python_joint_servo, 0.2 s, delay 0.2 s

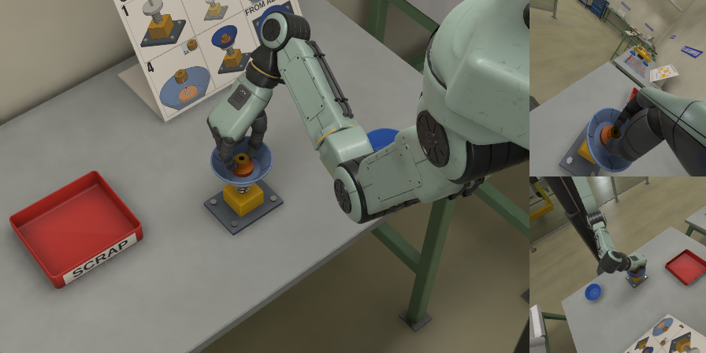R joints 31 24 79 38 -111 -95, 557 -155 150, 0 0 -100, 24 97 0, 14, tips 21 33 149, 21 78 150, 9 54 76, -13 52 68. Torso joints 828. Base. Camera -127 683 1442, 37 -50 -78, -81 -59 -1
arm.servo_j([0.540, 0.423, 1.381, 0.666, -1.931, -1.666])
arm.gripper.move(0.014)
arm.move_thumb(0.021, 0.033, 0.149)
arm.move_index(0.021, 0.078, 0.150)
arm.move_middle(0.009, 0.054, 0.076)
arm.move_ring(-0.013, 0.052, 0.068)
torso.move(0.828)
base.move(0.000, 0.000, 0.000)

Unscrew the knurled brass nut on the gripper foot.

arm.servo_j([0.541, 0.419, 1.388, 0.666, -1.927, -1.652])
arm.gripper.move(0.019)
arm.move_thumb(0.020, 0.030, 0.149)
arm.move_index(0.020, 0.081, 0.150)
arm.move_middle(0.009, 0.053, 0.079)
arm.move_ring(-0.013, 0.051, 0.071)
